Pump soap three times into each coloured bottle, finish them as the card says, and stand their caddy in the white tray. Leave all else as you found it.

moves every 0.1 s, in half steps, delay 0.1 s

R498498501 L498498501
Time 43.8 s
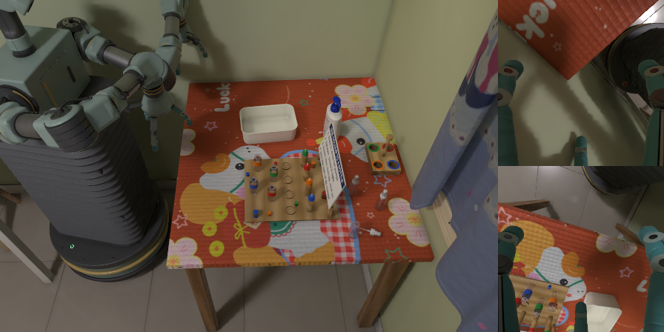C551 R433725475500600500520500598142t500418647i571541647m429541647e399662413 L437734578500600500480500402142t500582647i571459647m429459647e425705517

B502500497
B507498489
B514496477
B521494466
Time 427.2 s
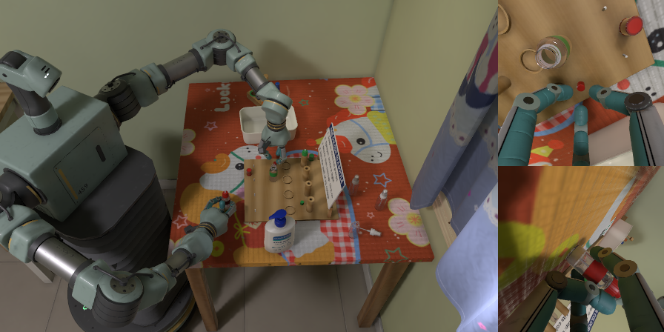C551 R480770431528543586511410541029t500529603i521509653m484504650e431708331 L522764476500600500400500502023t500520647i517490647m483490647e478689529

L498536499
L498522499
L498510499
hold
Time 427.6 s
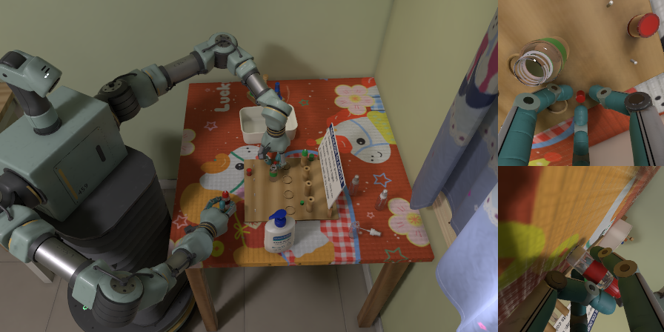C551 R480770431528543586511410541029t500529603i521509653m484504650e431708331 L522770476500600500400500502023t500520647i517490647m483490647e478690528

hold
hold
Lm499499500
Li501500500
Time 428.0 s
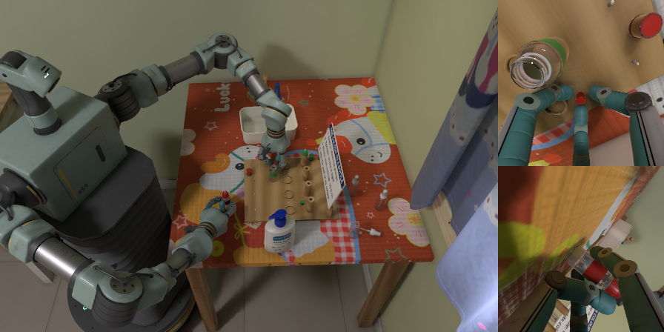C551 R480770431528543586511410541029t500529603i521509653m484504650e431708331 L522770476500600500400500502023t500520647i517490647m483491647e478691528

hold
hold
hold
Lt500498500i499501500m502500500
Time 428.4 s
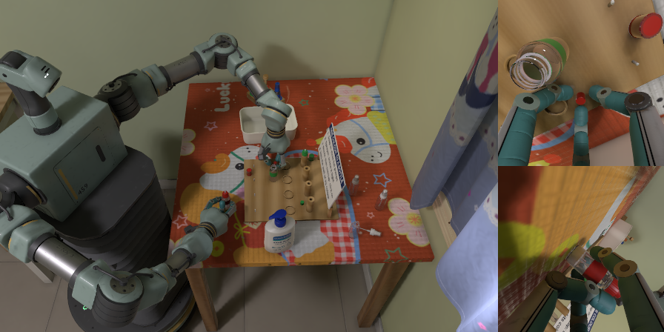C551 R480770431528543586511410541029t500529603i521509653m484504650e431708331 L522771476500600500400500502023t500520646i517490646m483490646e478691528

Lt500495500i496502500m504502500
hold
Lt500495500i496503500m504503500
Lt500495500i496503500m505503500
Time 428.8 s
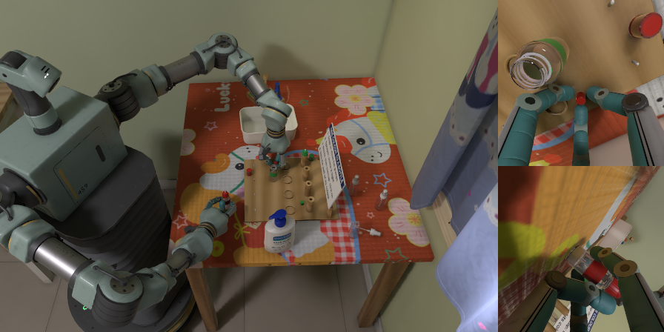C551 R480770431528543586511410541029t500529603i521509653m484504650e431708331 L522770476500600500400500502018t500516647i515491647m484491647e478691528

Lt500495500i496503500m505503500
Lt500495500i496502500m506503499
Lt500495500i495502500m506504499
L498500499498502501500t500499499i498501499m503502498
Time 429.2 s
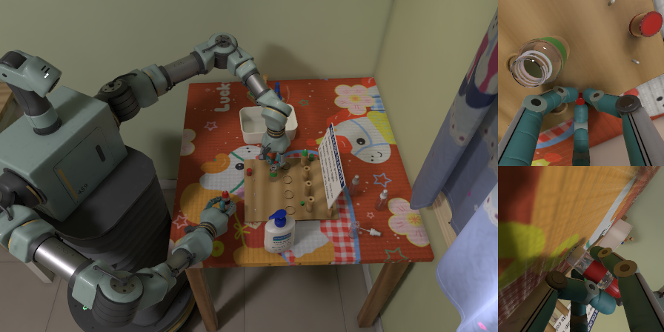C551 R480770431528543586511410541029t500529603i521509653m484504650e431708331 L522770476500600500400500502010t500511647i511494647m486492648e478690528

Lt500497497i494503496m507504496
Lt500494496i490506494m512506494
L496498499500500500500t500491496i489507493m514507493
hold
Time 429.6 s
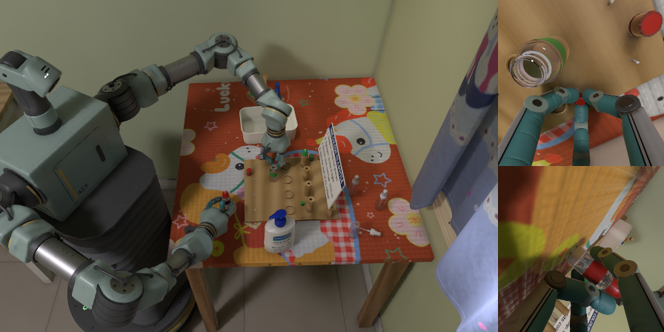C551 R480770431528543586511410541029t500529603i521509653m484504650e431708331 L522770476500600500400500503008t500510646i509495646m487493647e478691528

Lt500492496m513507493
L498498499
Li489505494m512507493
hold
